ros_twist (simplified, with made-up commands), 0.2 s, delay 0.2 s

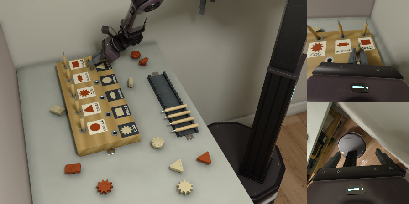R 278 -131 988, 0 0 -100, 0 -100 0, 110. L 587 312 868, 68 46 -57, 56 -83 0, 11. Base. Camera -206 1250 1788, 34 -64 -69, -88 -48 0

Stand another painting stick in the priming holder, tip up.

right_twist: {linear: {x: 0.000, y: 0.000, z: 0.000}, angular: {x: 0.00, y: 0.00, z: 0.00}}
right_gripper: {position: 0.110}
left_twist: {linear: {x: -0.002, y: 0.000, z: -0.003}, angular: {x: 0.00, y: 0.00, z: 0.00}}
left_gripper: {position: 0.000}
cmd_vel: {linear: {x: 0.000, y: 0.000}, angular: {z: 0.00}}
